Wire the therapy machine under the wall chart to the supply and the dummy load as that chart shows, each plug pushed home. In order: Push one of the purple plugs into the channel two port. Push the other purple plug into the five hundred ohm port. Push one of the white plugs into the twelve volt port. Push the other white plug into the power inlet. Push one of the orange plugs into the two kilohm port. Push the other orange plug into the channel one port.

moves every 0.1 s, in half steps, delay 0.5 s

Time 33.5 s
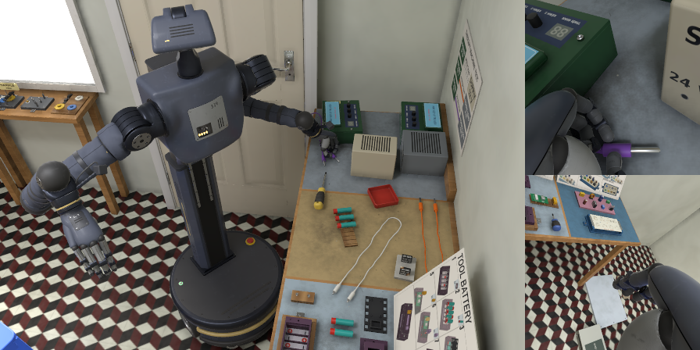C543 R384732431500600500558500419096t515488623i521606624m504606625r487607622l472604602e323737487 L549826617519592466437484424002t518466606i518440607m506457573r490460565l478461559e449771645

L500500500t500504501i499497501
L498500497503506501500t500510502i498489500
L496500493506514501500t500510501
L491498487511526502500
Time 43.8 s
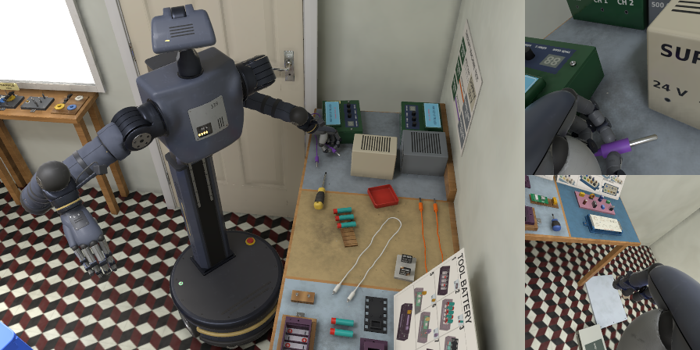C543 R384732431500600500558500419096t515488623i521606624m504606625r487607622l472604602e323737487 L549820617523591465423495437002t518466606i519442608m507456565r490458558l478459552e446762652

L606474540498468504500t502487493i502512493m500499500e630528501
L610490543498474501500t501489495i502510494e620518493
L610500543498476501500t501488494i502512493e609512488
L607512542498476501500t501486493i503513492e603508482
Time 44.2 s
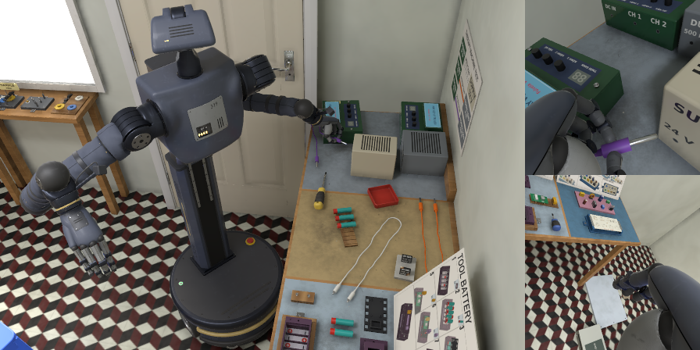C543 R383732431500600500558500419096t515488623i521606624m504606625r487607622l472604602e323737487 L554808619529591470442492419002t518466606i519443608m507456563r490457557l478459552e452770647

L606528540498474501500t501485492i500515491e596504475
L590550534500478500500e575504472
L568572527499484498500t503484491i502514491e548506471
L540574517499488498500e525508476
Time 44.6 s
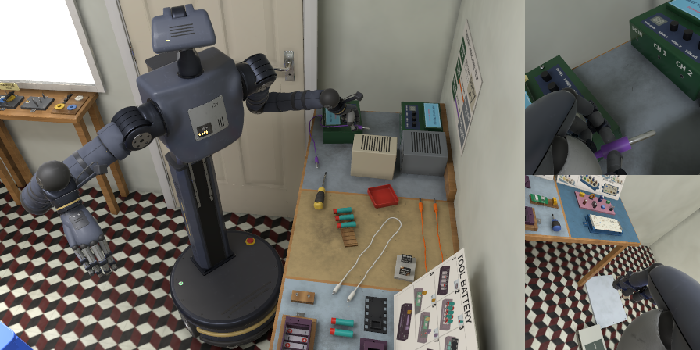C543 R384732431500600500558500419096t515488623i521606624m504606625r487607622l472604602e323737487 L576802628535591476465489407002t518466606i518443608m507455563r490457556l478458551e479777647

L514558507
L503536501502496499500
Lt502487493i503512492
Lt501492496i501508495m500500499
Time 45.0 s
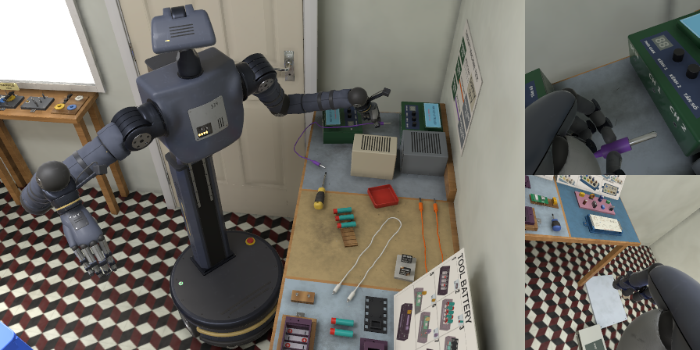C543 R384732431500600500558500419096t515488623i521606624m504606625r487607622l472604602e323737487 L599808636537591481483486402002t517466607i520443608m507455563r490457556l478458551e500778642

Lt501493497i501506496
hold
hold
hold
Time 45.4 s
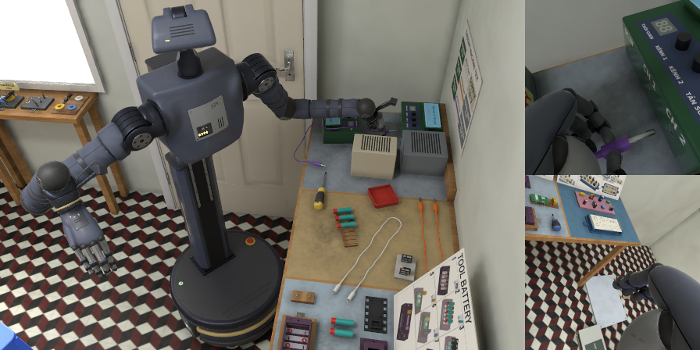C543 R383732431500600500558500419096t515488623i521606624m504606625r487607622l472604602e323737487 L604820639539590483489486402001t518466606i518443608m507455563r490457556l478458551e503780638

hold
L503500501501506504500
L506500498501510509500
L508500497502510511500
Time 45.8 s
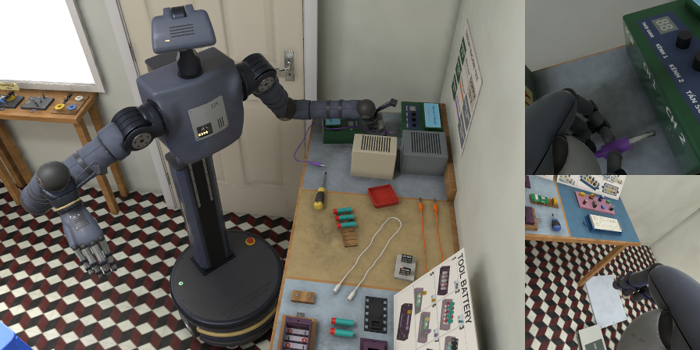C543 R384732431500600500558500419096t515488623i521606624m504606625r487607622l472604602e323737487 L604821639539590483489486402002t518466606i518443608m507455562r490457556l478458551e503780638

L508498497501508509500
L503498498501506504500
L500500500501502502500
hold
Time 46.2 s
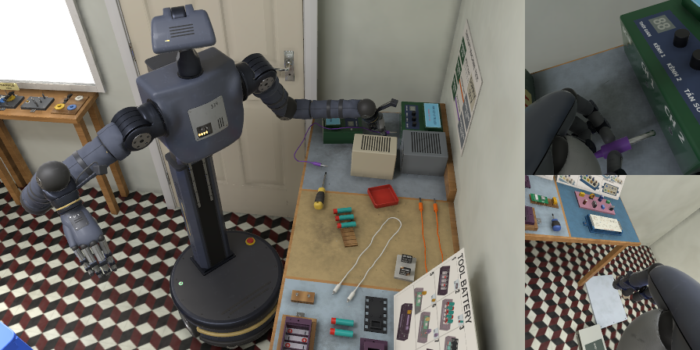C543 R383732431500600500558500419096t515488623i521606624m504606625r487607622l472604602e323737487 L605821639537591482486486402002t518466606i518443608m507455562r490457556l478458551e504780638

hold
hold
hold
hold
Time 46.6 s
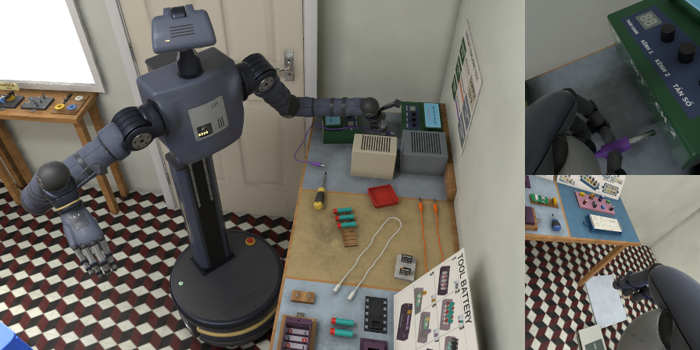C543 R384732431500600500558500419096t515488623i521606624m504606625r487607622l472604602e323737487 L605821638531593481482487403002t518466606i518443608m507455562r490457556l478458551e506778639

L509498499
L517496496
L517496496
L513500498
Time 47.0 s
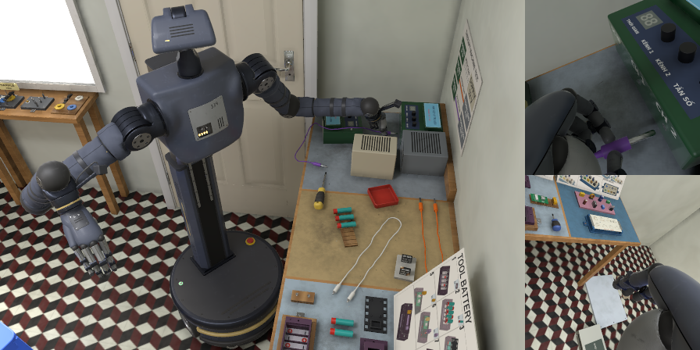C543 R384732431500600500558500419096t515488623i521606624m504606625r487607622l472604602e323737487 L605821638531593482482487402002t518466606i518443608m507455562r490457556l478458551e507778639

L513500498
L512500497
L506500498
hold
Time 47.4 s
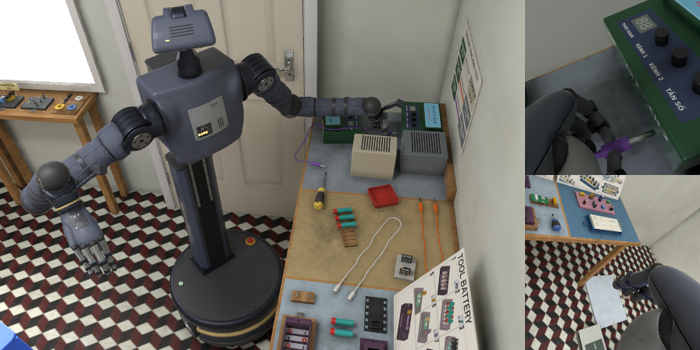C543 R383732431500600500558500419096t515488623i521606624m504606625r487607622l472604602e323737487 L608820638531593482482487403002t518466606i518443608m507455562r490457556l478458551e508778638

hold
L511502498
L520502494t500490496i502510494m500500501
L522500493t501488495i502512493
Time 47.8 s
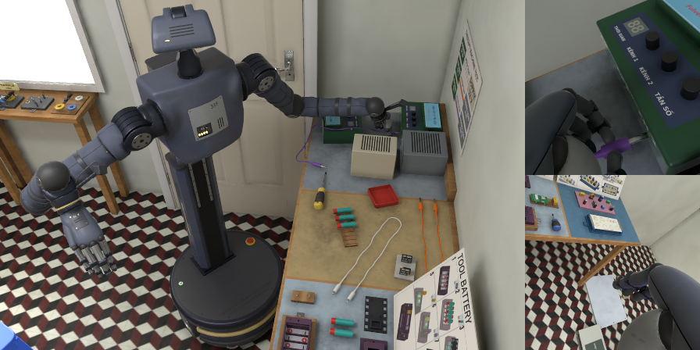C543 R383732431500600500558500419096t515488623i521606624m504606625r487607622l472604602e323737487 L610820637531593482482487403002t518466606i518443608m507455562r490457556l478458551e511777637

L517502493t502486493i503514491
L516500495t503484491i504517489
L517498496t503482490i504518487
L518500495t504480488i505520485
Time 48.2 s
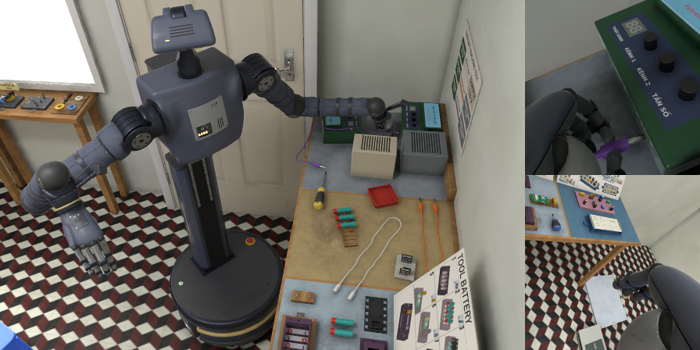C543 R383732431500600500558500419096t515488623i521606624m504606625r487607622l472604602e323737487 L611820637531593482482487402002t517466606i518443608m507455562r490457556l478458551e512777637

L522500493t505478486i505522483
L524498493t505478487
L526498492t505478486i505522485
L522498493
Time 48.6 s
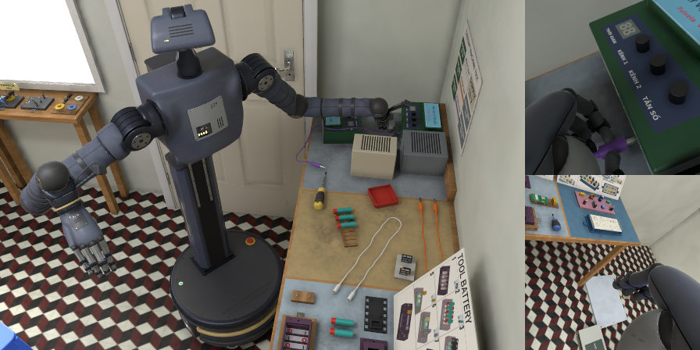C543 R383732431500600500558500419096t515488623i521606624m504606625r487607622l472604602e323737487 L613820636531593482483487402001t516465606i518443608m507455563r490457556l478458551e515777636

L518496495
hold
hold
hold
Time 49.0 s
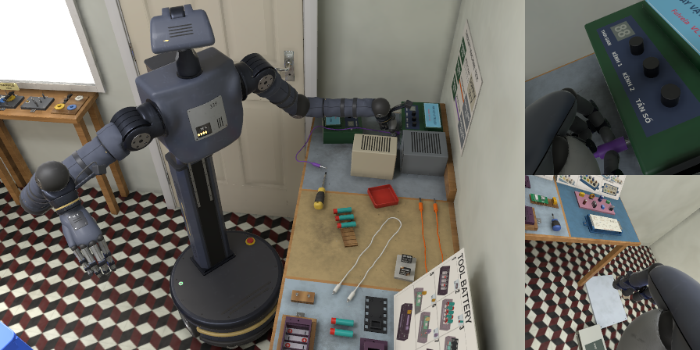C543 R383732431500600500558500419096t515488623i521606624m504606625r487607622l472604602e323737487 L615821636531593482483487402001t516465605i519443608m507455563r490457556l478458551e516776635

L511498498
L504498499
L500500500
L496500501
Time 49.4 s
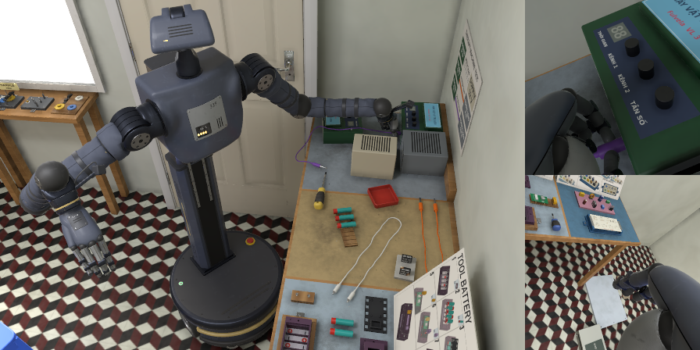C543 R383732431500600500558500419096t515488623i521606624m504606625r487607622l472604602e323737487 L616820636530594482483487402001t516464605i518443608m507455563r490457556l478458551e518776634

L496500501
Lt504479487i505520485
Lt503483490i504517489m500500499r500499499
Lt502485491i503515490
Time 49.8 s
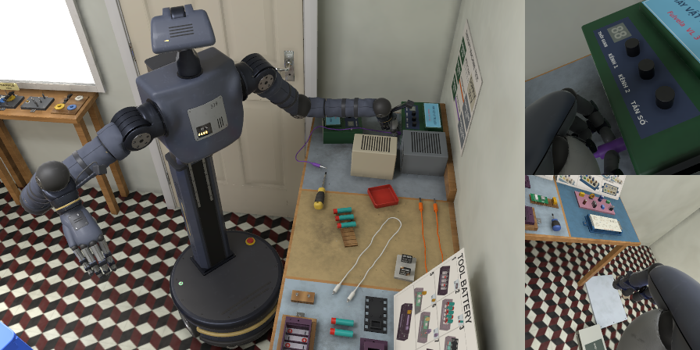C543 R383732431500600500558500419096t515488623i521606624m504606625r487607622l472604602e323737487 L616820636531593482483487402001t516464606i518443608m507455563r490457556l478458551e517776634

Lt502483490i504517489
Lt502484491i503516490
Lt501493496i501507496
Lt500501500i499500500
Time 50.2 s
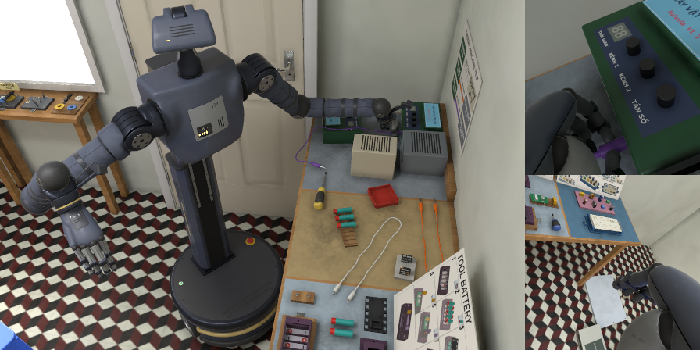C543 R384732431500600500558500419096t515488623i521606624m504606625r487607622l472604602e323737487 L616820636531593482482487403001t517465606i518443608m507455563r490457556l478458551e516776635

Lt500502500i499498500
L500500500t500503501i500497500
Lt500504500i500496500
Lt499506500i499493499m500501505r500500503l500500502
Lt500504500i499495500m500501506r500502506l501502505
Lt500501500m500500506r500503507l501503506
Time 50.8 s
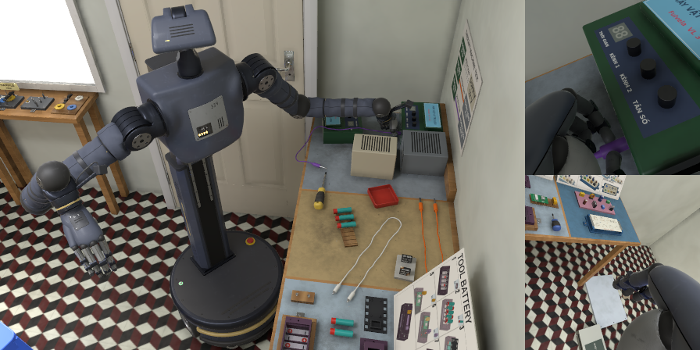C543 R384732431500600500558500419096t515488623i521606624m504606625r487607622l472604602e323737487 L616820636531593482482487402003t517466606i518442608m507455562r490456555l478458550e516776635

Lm500500506r500501503l501501503
Lm500501505r500500502l500500502
Lm499501504r500500502l500500502
L500498500
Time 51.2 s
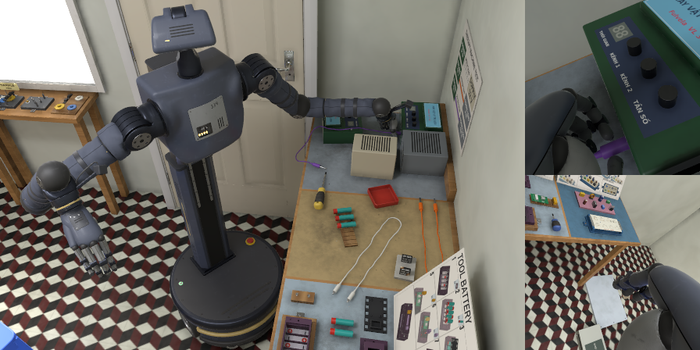C543 R384732431500600500558500419096t515488623i521606624m504606625r487607622l472604602e323737487 L615820636531593482482487402011t517472606i518435608m507456565r490457557l478458552e516776635

Lr500500502
Lm500500501r500500502l501500501
hold
Lr500501501
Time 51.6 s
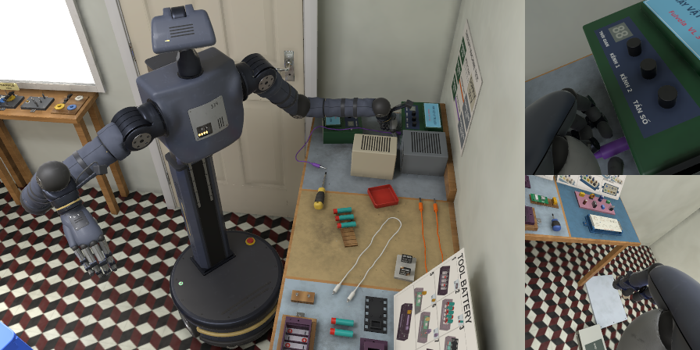C543 R384732431500600500558500419096t515488623i521606624m504606625r487607622l472604602e323737487 L616820636531593482482487402011t517472606i517434608m507456572r490459562l478460557e516776635

Lr500501501l500501501
R500492500e500492500 L500492500e502488506
R500476500e500476500 L500476500e502472506
R500462500e500462500 L498462501e499460503
R500458500e500458500 L498458501e500456500
R500462500e501462502 L500462500e500460500
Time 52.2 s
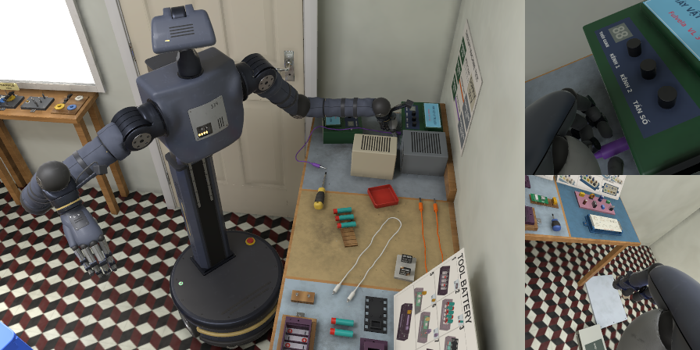C543 R384732431500600500558500419096t515488623i521606624m504606625r487607622l472604602e323737487 L616820636531593482482487402011t517472606i517434608m506457574r490459566l479460559e516776635

R500474500e501474502 L500474500e502472499
hold
L500500500
hold
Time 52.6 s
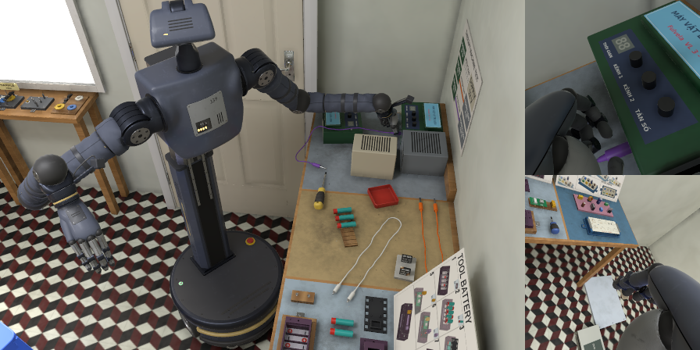C543 R384726431500600500558500419096t515488623i521606624m504606625r487607622l472604602e323732487 L615814636531593482482487402011t517472606i517434608m506457574r490460566l479461560e516771636

hold
hold
L482494502500502500500
L461490502502506499500
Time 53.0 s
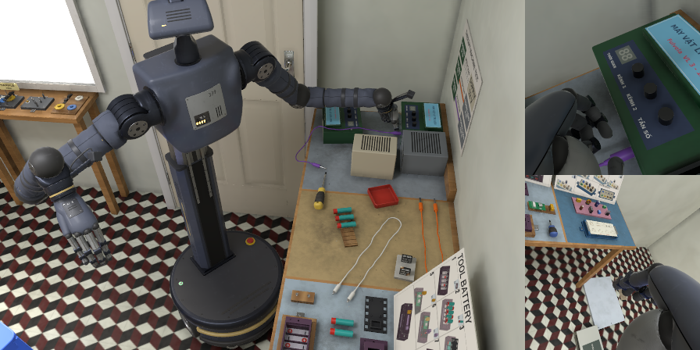C543 R384722431500600500558500419096t515488623i521606624m504606625r487607622l472604602e323726487 L615810636531593482482487402011t517472606i517434608m506457574r490460566l478461560e516765636

R498500501 L432484499501510497500
L409478500501512497500
L395474500502514496500i500501499e393506542
L387472500501514494500e385496540
L386472501499516496500e379488534
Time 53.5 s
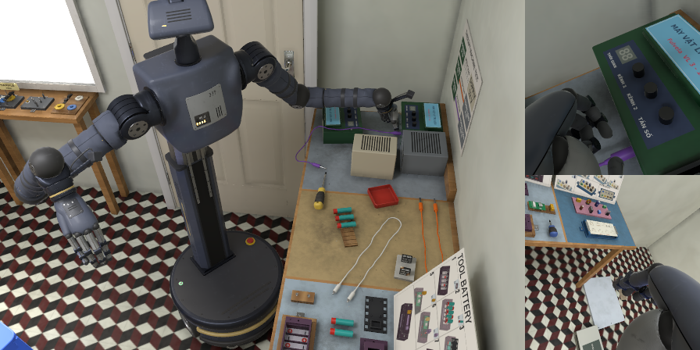C543 R384721431500600500558500419096t515488623i521606624m504606625r487607622l472604602e323726487 L614809636531593482482487403011t517472606i517434608m506457574r490460566l479461560e515765636

L385474499501516497500e377480528
L386478494502518496500e375472520
L386484487501518494500e370466509
L387496474501518494500e371464494
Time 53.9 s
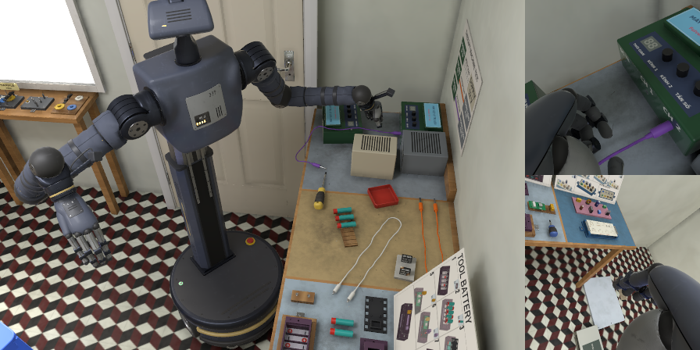C543 R384722431500600500558500419096t515488623i521606624m504606625r487607622l472604602e323726487 L596805636532593480473489404011t517472606i517434608m506457574r490460566l479461560e496768644

L391508459501516497500e381460483
L404522441501512497500e411450496
L416534431501508497500e446446516
L428546423499506498500e482460524
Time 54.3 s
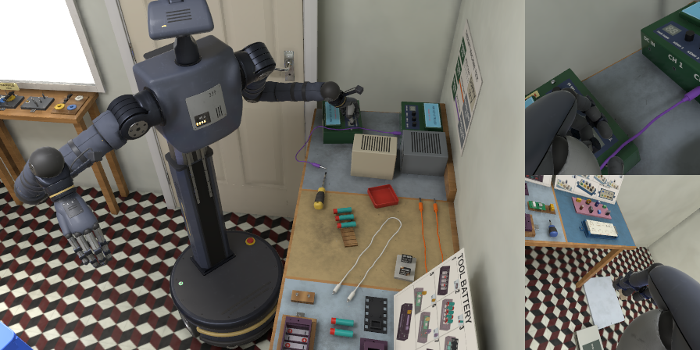C543 R384721431500600500558500419096t515488623i521606624m504606625r487607622l472604602e323726487 L571799635532592478461491408011t517472606i517434608m506457574r490460566l479461560e469763650

L437552419497506499500e508480523
L445552421500506500500e527498518
L454548427500506500500e538510513
L465536444e537514512
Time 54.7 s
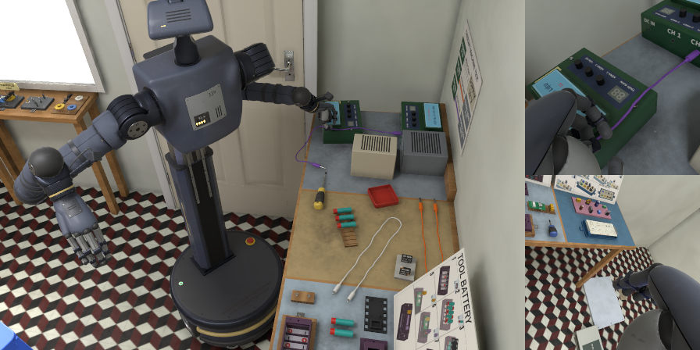C543 R383721431500600500558500419096t515488623i521606624m504606625r487607622l472604602e323726487 L547800626533591475451494413011t517472606i517434608m506457574r490460566l479461560e444754648

L477524465e530512509
L489512483500502500500e519504507
Le508500504
hold
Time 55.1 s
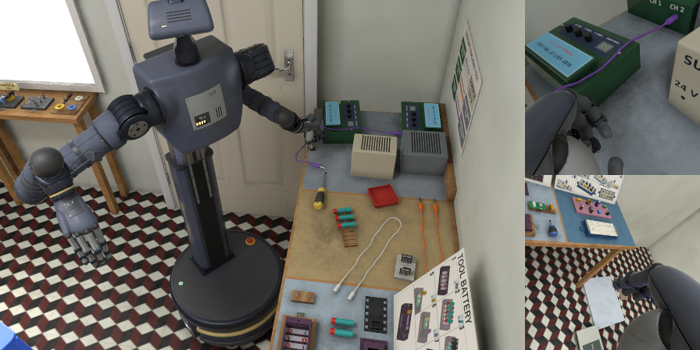C543 R383721431500600500558500419096t515488623i521606624m504606625r487607622l472604602e323726487 L533810609533591474447495415011t517472606i517434608m506457574r490460566l479461560e444749652

hold
L510522508498498501500e530500513
L517542515e560502525
L517546515499498503500e560504522
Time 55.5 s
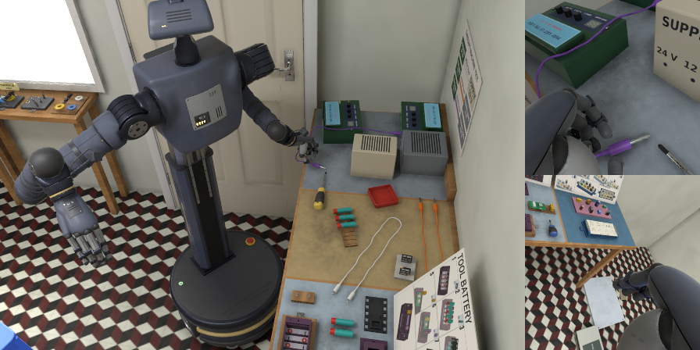C543 R384721431500600500558500419096t515488623i521606624m504606625r487607622l472604602e323726487 L527816600533590473445495416011t517472606i517434608m506457574r490460566l479461560e450752654

L512540511501498502500e536506507
L506532506500498500500e514508496
L501526502
L500516500
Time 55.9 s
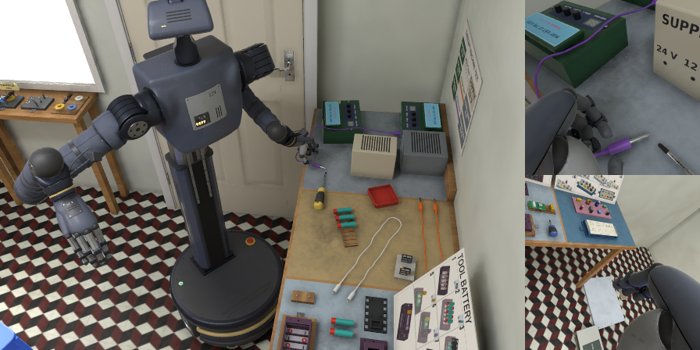C543 R383722431500600500558500419096t515488623i521606624m504606625r487607622l472604602e323726487 L528818601533590473446495416011t517472606i517434608m506457574r490460566l479461560e453752655

hold
Li500500501
hold
Lt500496500i500503501
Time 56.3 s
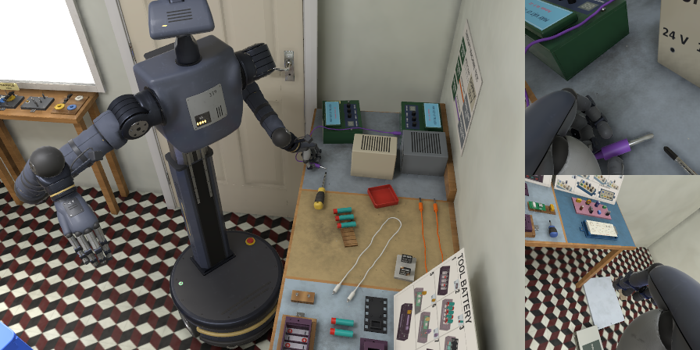C543 R384721431500600500558500419096t515488623i521606624m504606625r487607622l472604602e323726487 L531827603533591473447494415011t517472606i517434608m506457574r490460566l479461560e461753658

Lt500495500i500504501
hold
Li500504501
Lt500498500i500504501
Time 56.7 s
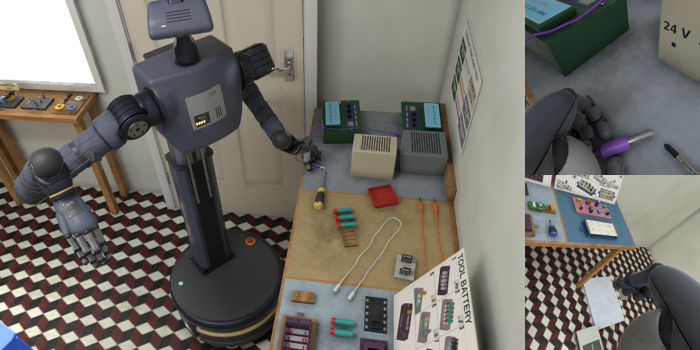C543 R383721431500600500558500419096t515488623i521606624m504606625r487607622l472604602e323726487 L531829603533590473447494415011t517472606i518435607m506457574r490460566l479461560e461754657

Li500504501
Lt500501499i500501499
Lt501498498i501503498m500500498r500500498l500499498
Lt501494497i501505497m500500497r500500497l501500497
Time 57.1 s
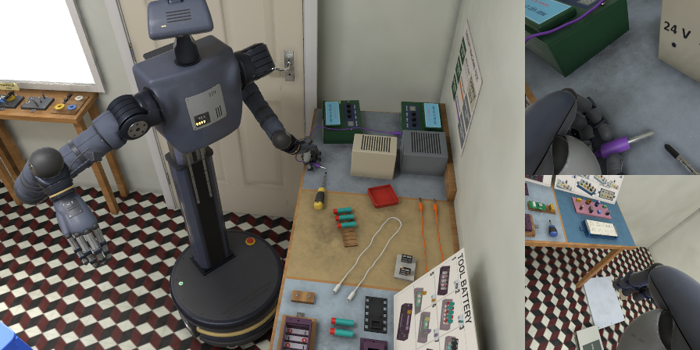C543 R383722431500600500558500419096t515488623i521606624m504606625r487607622l472604602e323726487 L531829603533590473447494415005t517467606i518438607m506457574r490460566l479461560e461754657

Li501505498m500500497r500500497l501499497
L499498498t501493497i501506498m500500497r500500497l501499497
L500486500m500500497r500500497
L500472500t500496498i500504499m500500497r500500497l500500498
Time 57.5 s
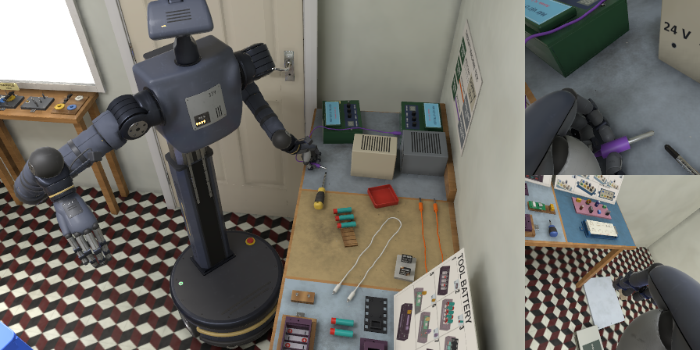C543 R383721431500600500558500419096t515488623i521606624m504606625r487607622l472604602e323726487 L531829603533590473447494415003t517467607i518441608m506457574r490460566l479461560e461754657

L500464500t500498499i500502499m500500497r500500497l500500498
L500464500m500500497l500500498e502488511
L501478502m500499498r500499498l500499499
Ll500499499
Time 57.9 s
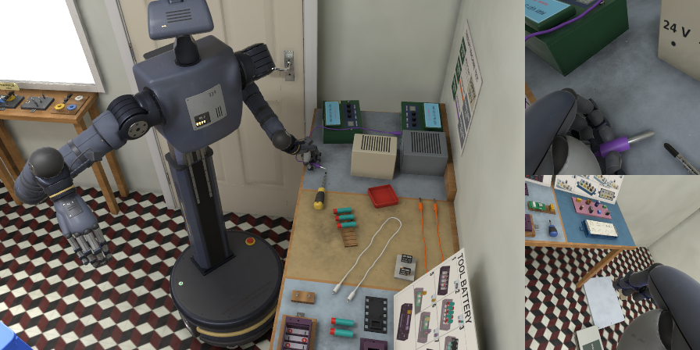C543 R383721431500600500558500419096t515488623i521606624m504606625r487607622l472604602e323726487 L531829603533591473447494415001t518466606i519442607m506457570r490460563l479460556e461754657

hold
Lr499498500
L503498501t501497499i501504499
L516490513500498500500t501494498i501506498m500500499r500499499
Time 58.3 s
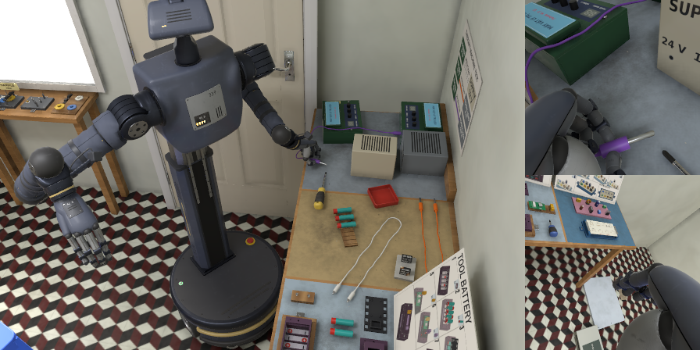C543 R383721431500600500558500419096t515488623i521606624m504606625r487607622l472604602e323726487 L531822603533591473447494415002t517466606i518441607m506457566r490460559l479460553e461752659

L535482532498496501500i501506497m500499498
L557470551495492503500t501493497i501507497r500499498l500499499e534468530
L578460564495490503500e529472526
L589454566495488503500m500500499e503498501
L594452563495488503500e490528478
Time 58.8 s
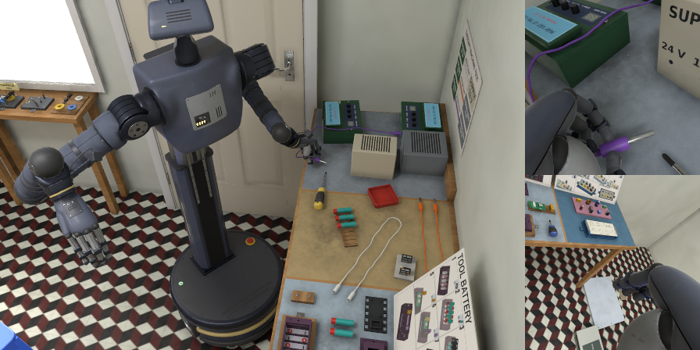C543 R383721431500600500558500419096t515488623i521606624m504606625r487607622l472604602e323726487 L531821603533591473447494415002t518466606i519441607m506456565r490458558l478459552e461751659

L600452554494488502500t500492496e513546470
L607456542494488502500t500493497e558538483
L615472522492484503500e597532487
L619494503491478504500t501493497e614536473
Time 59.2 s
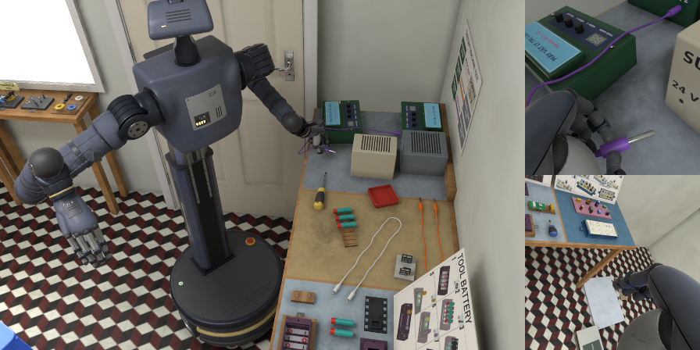C543 R384721431500600500558500419096t515488623i521606624m504606625r487607622l472604602e323726487 L543815613533590472452491413002t518466606i519442607m506455563r490457556l478458551e466746664

L609524483488474503500t501492496e609544454
L594548472488474503500t502491495i502509495e594544443
L576558469492482503500t502489494i502510494e575534446
L561556476t502488494i502511494e556522458
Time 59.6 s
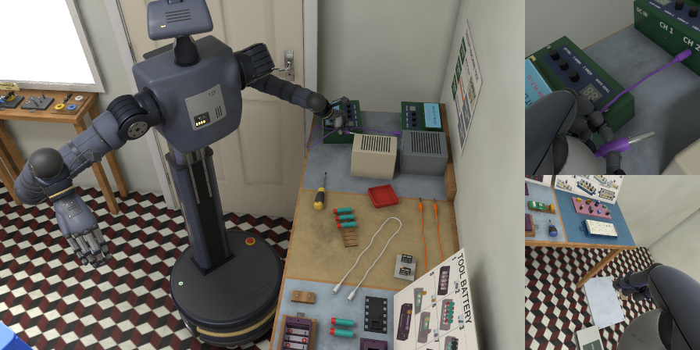C543 R383722431500600500558500419096t515488623i521606624m504606625r487607622l472604602e323726487 L565804625533590471460485410002t517466606i519442608m506455563r490457556l478458551e471753660

L545548485t501486493i502513493e538514467
L532538491499498498500t501485492i502514492e527510475
L516522495t502485492
hold
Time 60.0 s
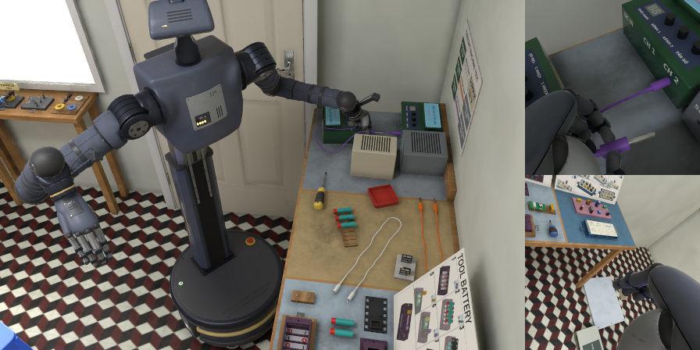C543 R384721431500600500558500419096t515488623i521606624m504606625r487607622l472604602e323726487 L589809623536588469477476406002t517465606i519442608m506455563r490457556l478458551e494762651

Lt502487493i501512493
Lt502491496i500508496r500500499l500500499
Lt502493497i499506497
hold
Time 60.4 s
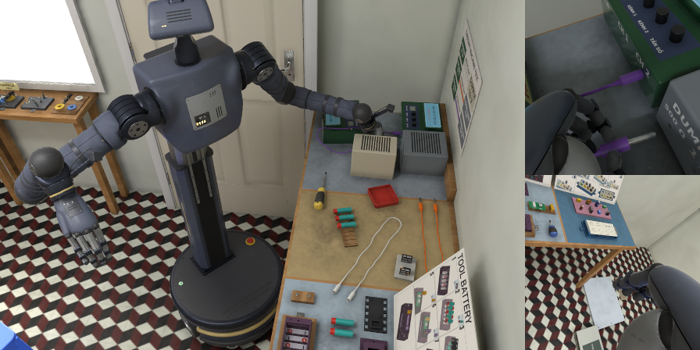C543 R384721431500600500558500419096t515488623i521606624m504606625r487607622l472604602e323726487 L600819619537588469481474405001t517465606i519443608m506455563r490457556l478458551e504765643

hold
L500500500
hold
L503500501502498503500
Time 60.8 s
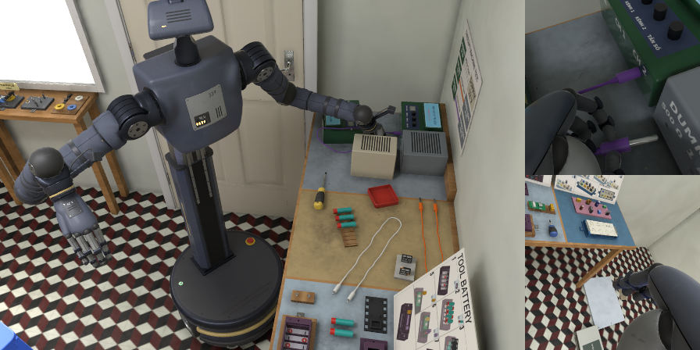C543 R383721431500600500558500419096t515488623i521606624m504606625r487607622l472604602e323726487 L600820618537587468481474405001t517465606i521443608m506455563r490457556l478458551e504766643

L507500500503492508500
L507500500502488511500
L507500500502490511500
L504498499502494506500
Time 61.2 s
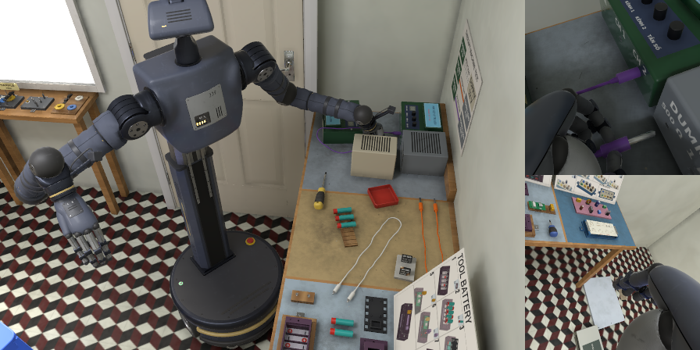C543 R384721431500600500558500419096t515488623i521606624m504606625r487607622l472604602e323726487 L600820619537587469481474405002t518466607i519443608m506455563r490457555l478458550e504766643

L500498500501496504500
L500500500
L500500500500500500500
L500500500
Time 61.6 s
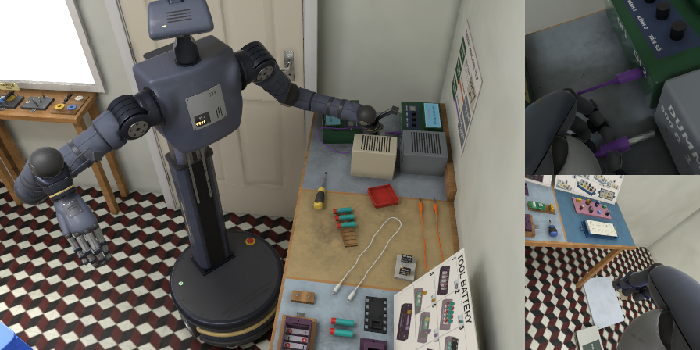C543 R384721431500600500558500419096t515488623i521606624m504606625r487607622l472604602e323726487 L601820619534590472487474404002t518466607i519443608m506455563r490457555l478458550e508766641

hold
L500500500500502500500
L501500497499506498500
L501500497499508498500
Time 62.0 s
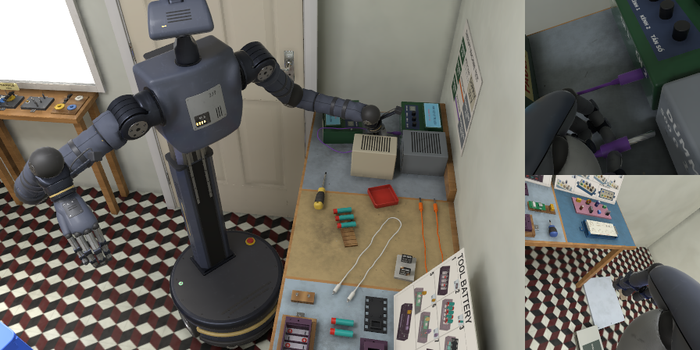C543 R383721431500600500558500419096t515488623i521606624m504606625r487607622l472604602e323726487 L602820619532591473492475404002t518466607i519443608m506455563r490457555l478458550e510766639

hold
hold
L503500501
L509498499
L516498499
